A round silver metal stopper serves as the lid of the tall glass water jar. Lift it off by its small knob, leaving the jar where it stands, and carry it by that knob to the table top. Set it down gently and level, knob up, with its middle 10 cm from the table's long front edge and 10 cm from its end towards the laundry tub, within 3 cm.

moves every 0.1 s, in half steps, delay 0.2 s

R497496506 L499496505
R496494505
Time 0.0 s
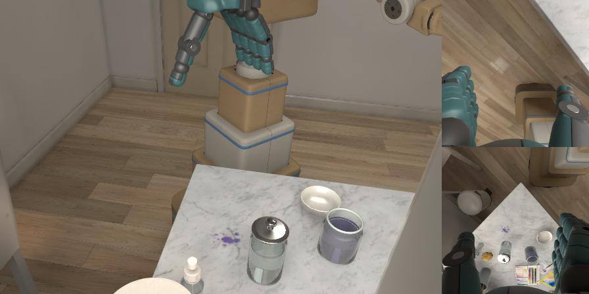C533 R500571437500600500581500559156t500404681i543593684m514593684r486593684l457593684e457447480 L676629475500600501419501442156t500597680i543407683m514407683r486407683l457407683e633561546

R497492502
R496490498497500499500 L499496503
R495486491496500498500
R492482486495500496500
R489478481492498495500
R487476475492498495500
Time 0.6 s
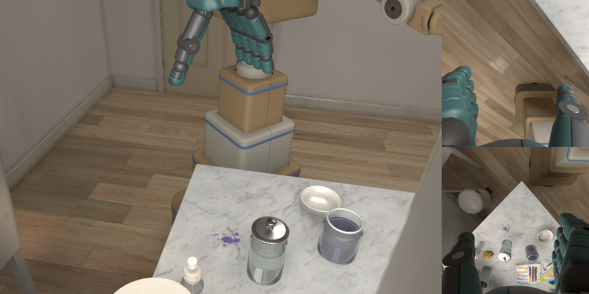C533 R500569434501600498581500559156t500404681i543593684m514593684r486593684l457593684e453449481 L676629475500600501419501442156t500597680i543407683m514407683r486407683l457407683e633560546

R487474470492500495500
R485472467490502494500
R483470464489502493500
R477470460489500493500
R472470456487502494500
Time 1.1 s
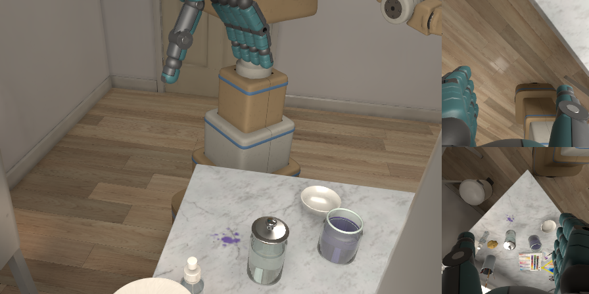C533 R498563425507599491581500559156t500404681i543593684m514593684r486593684l457593684e439457482 L676629475500600501419501442156t500597680i543407683m514407683r486407683l457407683e633560546

R471472455487504494500
R471476455487506494500
R470480453487506494500
R468484454487508494500e464560494
R466488455487510494500e461578488
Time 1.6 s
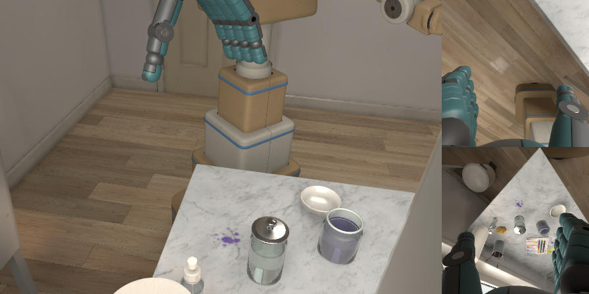C533 R492557409514597479582501557156t500404681i543593684m514593684r486593684l457593684e426472481 L676629475500600501419501442156t500597680i543407683m514407683r486407683l457407683e633560546

R467496457487510494500e471584487
R471502459489512493500
R477510460491512493500
R482516462492512495500
R493524465494514494500
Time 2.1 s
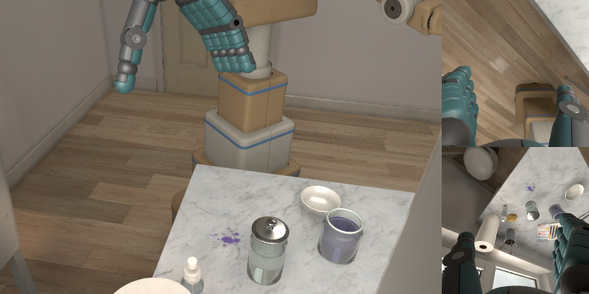C533 R485557393518593468587500548156t500404681i543593684m514593684r486593684l457593684e419494478 L676629475500600501419501442156t500597680i543407683m514407683r486407683l457407683e633561546

R503528466496514493500
R514534469499514494500
R523538472500514496500
R532538476501512495500
R543538482502510496500
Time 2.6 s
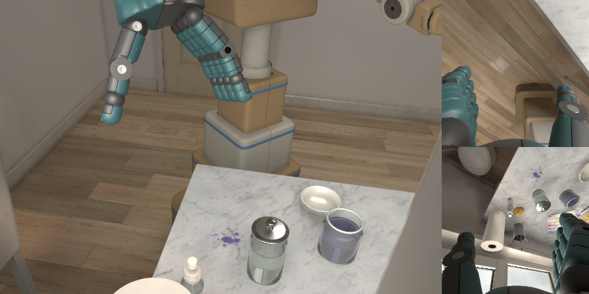C533 R486566380519591463593495536156t500404681i543593684m514593684r486593684l457593684e424521471 L676629475500600501419501442156t500597680i543407683m514407683r486407683l457407683e633561546

R548538488505510497500
R553536492506508499500
R558534496506508499500
R560530499506506499500
R560526504506504499500
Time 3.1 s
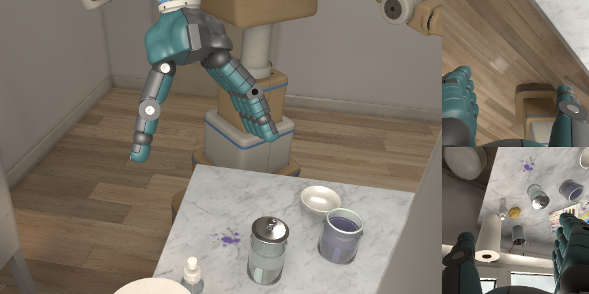C533 R498576376518592466596491528156t500404681i543593684m514593684r486593684l457593684e441542463 L676629475500600501419501442156t500597680i543407683m514407683r486407683l457407683e633561546

R560522507507504500500
R559518509507504500500
R555512511505502501500
R548510511505502501500
R542508512
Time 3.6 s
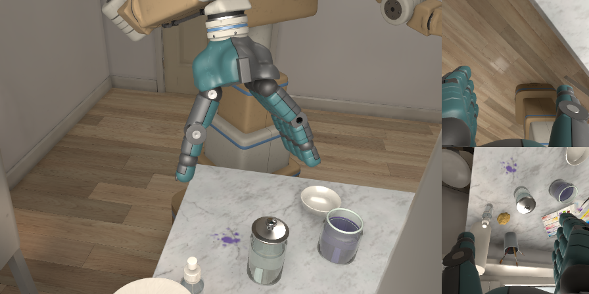C533 R514584376517594472597489522156t500404681i543593684m514593684r486593684l457593684e460552459 L676629475500600501419501442156t500597680i543407683m514407683r486407683l457407683e633561547

R535504512503500501500
R525502511503500501500
R518498508
R510498506
R503496505500500500500
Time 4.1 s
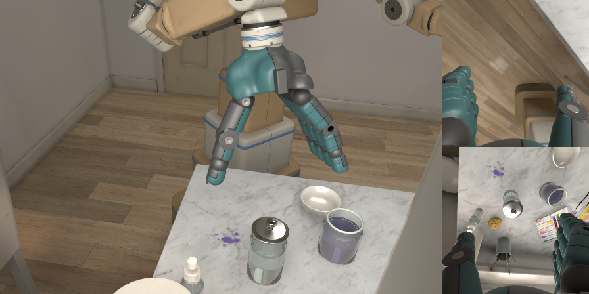C533 R524587378516596475597489521156t500404681i543593684m514593684r486593684l457593684e469555458 L676629475500600501419501442156t500597680i543407683m514407683r486407683l457407683e633561547

R500496504
hold
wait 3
R499492505
R500490507
hold
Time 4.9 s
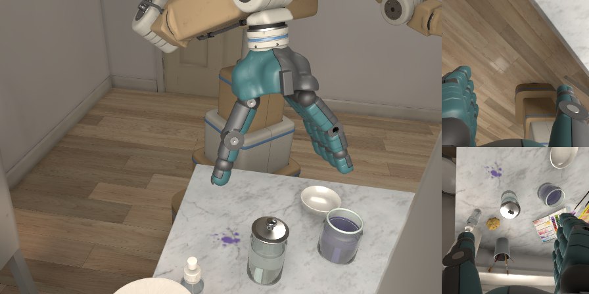C533 R525587379516596476597489521156t500404681i543593684m514593684r486593684l457593684e469555458 L676629475500600501419501442156t500597680i543407683m514407683r486407683l457407683e633561546

hold
hold
R499502503t500505500i500495500m500495500r500495500l500495500
R499506503t500511500i500489500m500489500r500489500l500489500
R498516504t500511500i500488500m500488500r500488500l500488500
R499524505t500510499i500489499m500489499r500489499l500489499
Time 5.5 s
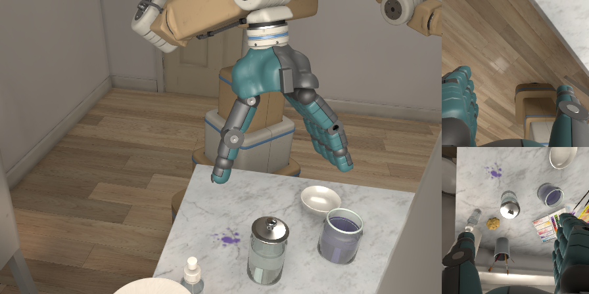C533 R525587379516596476597489521156t500406681i543590684m514590684r486590684l457590684e469555458 L676629475500600501419501442156t500597680i543407683m514407683r486407683l457407683e633561546

R500530504t500509499i500489500m500489500r500489500l500489500
R501532502t500510499i500489500m500489500r500489500l500489500
R499532503t500510499i500488500m500488500r500488500l500488500
R499532505t500511500i500489500m500489500r500489500l500489500
R499530505t500511500i500489500m500489500r500489500l500489500
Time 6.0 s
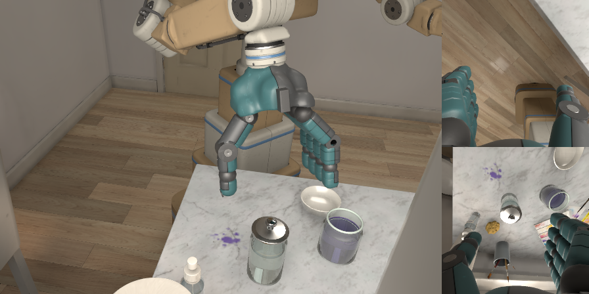C533 R525595379516596476597489521125t500422681i543572684m514572684r486572684l457572684e470560460 L676629475500600501419501442156t500597680i543407683m514407683r486407683l457407683e633561546

R500526504t500511500i500489500m500489500r500489500l500489500 L499496505
R499518503t500511500i500489500m500489500r500489500l500489500
R499510503t500511500i500489500m500489500r500489500l500489500
Rt500511500i500488500m500488500r500488500l500488500
Rt500511500i500488500m500488500r500488500l500488500
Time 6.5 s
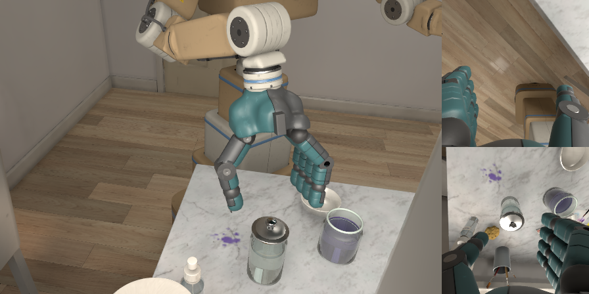C533 R525603379516596476597489521094t500435681i543556684m514556684r486556684l457556684e470563463 L676629475500600501419501442156t500597680i543407683m514407683r486407683l457407683e633561547

Rt500511500i500488500m500488500r500488500l500488500
Rt500512500i500495500m500495500r500495500l500495500
Rt500512500i500496500m500496500r500496500l500496500
Rt500501500
Rt500503499i500496499m500496499r500496499l500496499
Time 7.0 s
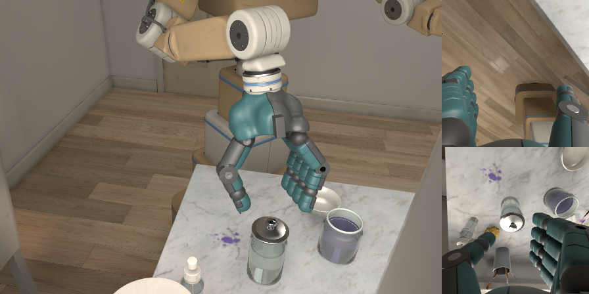C533 R525604379516596476597489521066t500450681i543541684m514541684r486541684l457541684e470563463 L676629475500600501419501442156t500597680i543407683m514407683r486407683l457407683e633561547

Rt500504500i500495500m500495500r500495500l500495500
R500498500t500511500i500490500m500490500r500490500l500490500
R501502497t500512500i500488500m500488500r500488500l500488500
R504508495t500512500i500489500m500489500r500489500l500489500
R505514492t500513500i500495500m500495500r500495500l500495500
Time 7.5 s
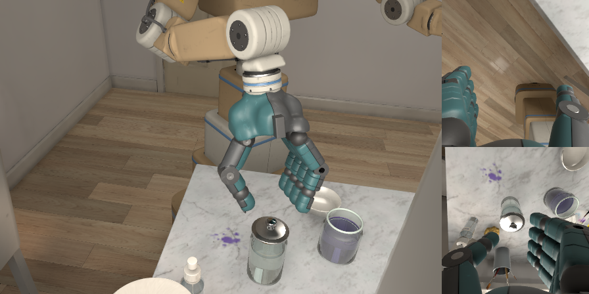C533 R525604378516596476597489521051t500457681i543534684m514534684r486534684l457534684e470563463 L676629475500600501419501442156t500597680i543407683m514407683r486407683l457407683e633561547

R505518492t500502500i500499500m500499500r500499500l500499500
R503520494t500505498i500497499m500497499r500497499l500497499
R502520496500502500500t500504500i500499500m500499500r500499500l500499500
R503518498t500504499
R503512501t500506499i500498500m500498500r500498500l500498500
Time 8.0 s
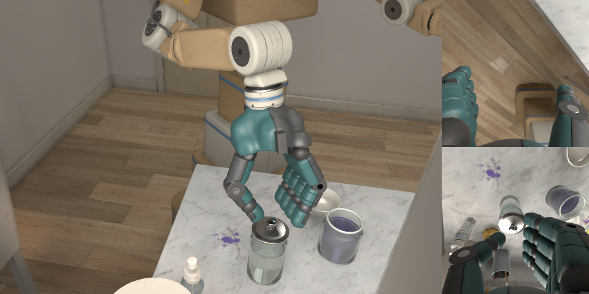C533 R526610376516596476597489521032t500468680i543525683m514525683r486525683l457525683e474564462 L676629475500600501419501442156t500597680i543407683m514407683r486407683l457407683e633561547

R501506502t500504500i500497500m500497500r500497500l500497500
R501502502i500495500m500495500r500495500l500495500
R499500503t500503501i500496500m500496500r500496500l500496500
Rt500504500i500495500m500495500r500495500l500495500
R500496504t500504500i500495500m500495500r500495500l500495500
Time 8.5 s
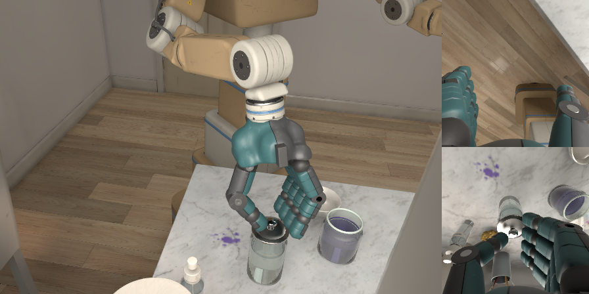C533 R526614375516596476597489520023t500473680i543522683m514522683r486522683l457522683e475564463 L676629475500600501419501442156t500597680i543407683m514407683r486407683l457407683e633561547

Rt500499500
Rt500499500i500495500m500495500r500495500l500495500
Ri500495500m500501500r500495500l500495500
Ri500495500r500495500l500495500
Ri500495500r500495500l500495500
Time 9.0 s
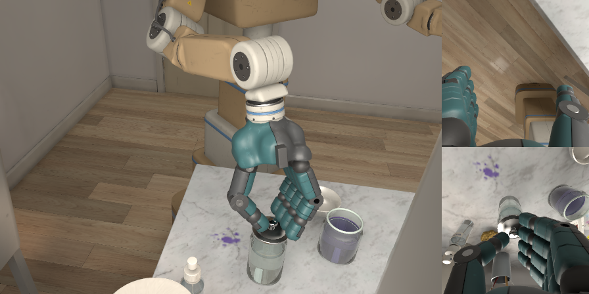C533 R527614375516596476597489520016t500474680i543516683m514516683r486516683l457516683e475564463 L676629475500600501419501442156t500597680i543407683m514407683r486407683l457407683e633561547

Ri500495500r500495500l500495500
R499492503i500495500r500495500l500495500
R499484503i500494500r500494500l500494500
R499476503t500501500
R499470503t500504499i500498499m500498499r500498499l500498499
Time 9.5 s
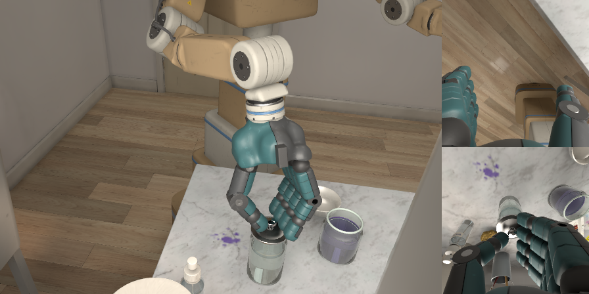C533 R526613375516596476597489520015t500473680i543513684m514513684r486513684l457513684e475564463 L676629475500600501419501442156t500597680i543407683m514407683r486407683l457407683e633561547

R499468503t500508497i500497498m500498498r500497498l500497498
R500468504t500510497i500496498m500497498r500496498l500496498
R500474504
R499482503
R499488503
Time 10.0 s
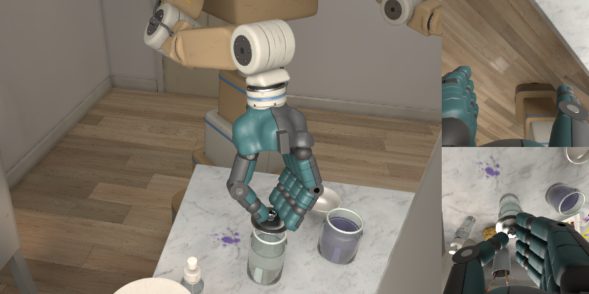C533 R526606375516596476597489520012t500473680i543512683m514512683r486512683l457512683e474562461 L676629475500600501419501442156t500597680i543407683m514407683r486407683l457407683e633561547

hold
hold
hold
R490496511
R479496519
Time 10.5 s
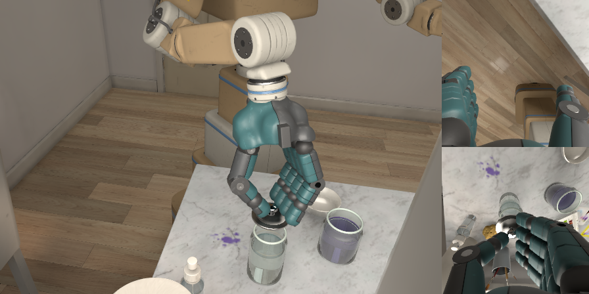C533 R526605375516596476597489520012t500474680i543512683m514512683r486512683l457512683e474561461 L676629475500600501419501442156t500597680i543407683m514407683r486407683l457407683e633561547

R463500536
R453502554
R448508570
R452514580
R461522588
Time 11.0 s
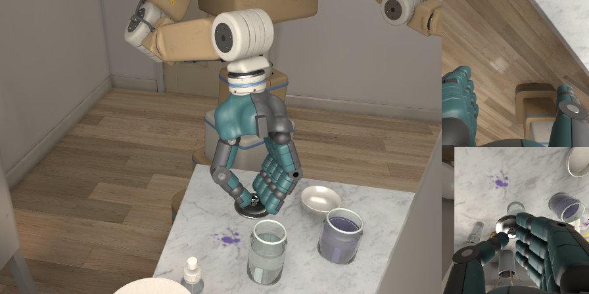C533 R516607386516596475597489520012t500474680i543512683m514512683r486512683l457512683e458565468 L676629475500600501419501442156t500597680i543407683m514407683r486407683l457407683e633561547

R471526589
R478532589
R484536591
R490540589
R495546586
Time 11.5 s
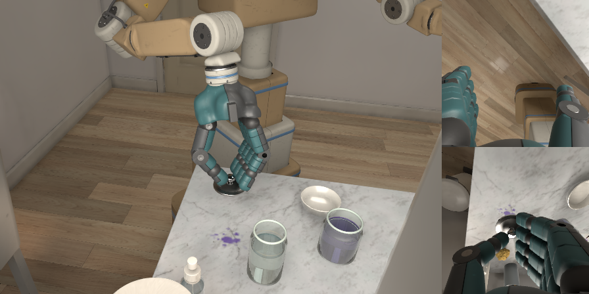C533 R509615410516596475597489521012t500474680i543512683m514512683r486512683l457512683e440569484 L676629475500600501419501442156t500597680i543407683m514407683r486407683l457407683e633561546

R499552582
R501558576
R503562563
R503562549
R504552530
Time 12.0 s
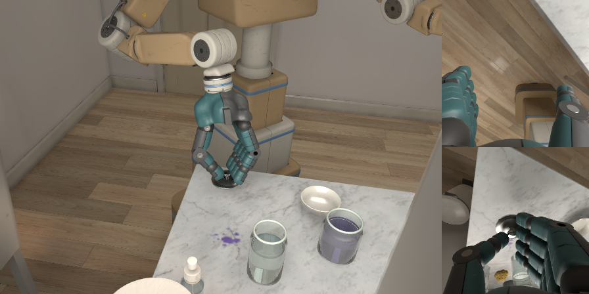C533 R508633432516596476597489521012t500474680i543512683m514512683r486512683l457512683e439581505 L676628475500600501419501442156t500597680i543407683m514407683r486407683l457407683e633561546

R501538513
R500524504
R499512503
R499506503
R500506504
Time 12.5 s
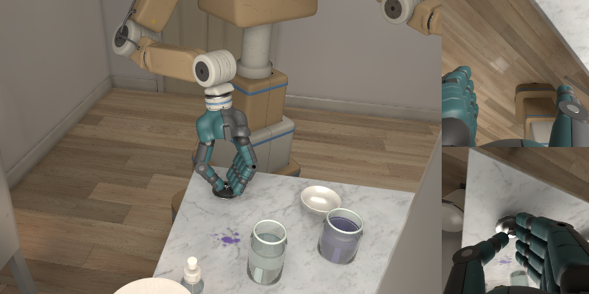C533 R509642434516596476597489521012t500474680i543512683m514512683r486512683l457512683e443586512 L676628475500600501419501442156t500597680i543407683m514407683r486407683l457407683e633561546

R500506504
R499504503
hold
R499504503
hold
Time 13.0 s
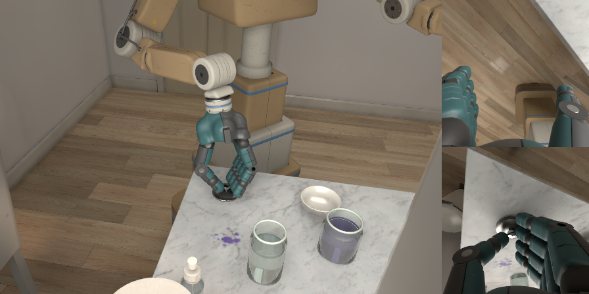C533 R509643434516596476597489521012t500474680i543512683m514512683r486512683l457512683e444587513 L676629475500600501419501442156t500597680i543407683m514407683r486407683l457407683e633560546

hold
Rt500504499i500498500m500499500r500498500l500498500
R499500503t500501500i500501500m500501500r500501500l500501500
R499498503t500499500
R499496503t500498500i500502500m500502500r500502500l500502500
R499492503t500497500i500502500m500502500r500502500l500502500
R499486503t500497500i500503500m500503500r500503500l500503500
R501478502t500491500i500513500m500508499r500513500l500513500
R501470502t500486500i500514500m500514500r500514500l500514500
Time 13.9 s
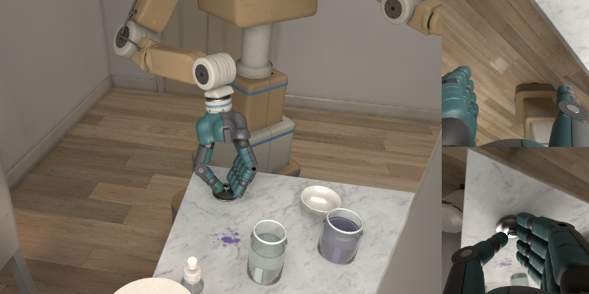C533 R509642434516596476597489521017t500471680i543514684m514514684r486514684l457514684e443586513 L676629475500600501419501442156t500597680i543407683m514407683r486407683l457407683e633561546

R501452502t500482500i500522500m500522500r500522500l500522500
R500434500t500480500i500521500m500522500r500521500l500521500
R498422501t500479500i500523500m500523500r500523500l500523500
R498416501t500479500i500521500m500521500r500521500l500521500
R500420500t500479500i500520500m500520500r500520500l500520500
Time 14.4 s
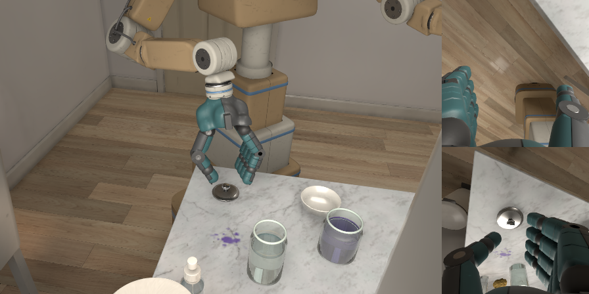C533 R509630434516596476597489521060t500453681i543539684m514539684r486539684l457539684e437580505 L676629475500600501419501442156t500597680i543407683m514407683r486407683l457407683e633561546

R501428502t500479500i500519500m500519500r500519500l500519500
R501446502t500479500i500519500m500519500r500519500l500519500
R499464503t500479499i500517499m500517499r500517499l500517499
R499482503t500479499i500518499m500518499r500518499l500518499
Rt500484500i500514500m500514500r500514500l500514500
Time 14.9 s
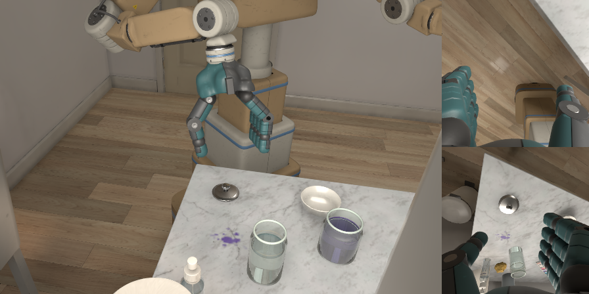C533 R509613434516596476597489521117t500425681i543568684m514568684r486568684l457568684e431569495 L676629475500600501419501442156t500597680i543407683m514407683r486407683l457407683e633561546

Rt500490501i500512501m500512501r500512501l500512501
hold
Rt500496500i500505501m500505501r500505501l500505501
Rt500497499i500506499m500506499r500506499l500506499
R498496501
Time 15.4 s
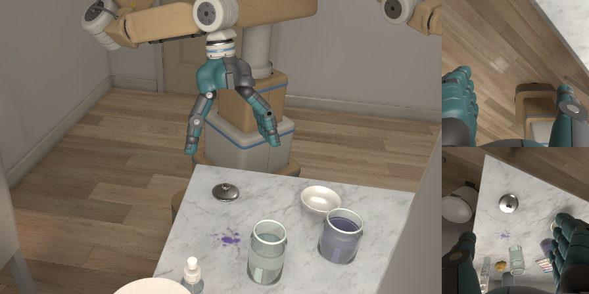C533 R509612435516596476597489521155t500406681i543588684m514588684r486588684l457588684e431569494 L676629475500600501419501442156t500597680i543407683m514407683r486407683l457407683e633561546

hold
R500496500
hold
hold
hold
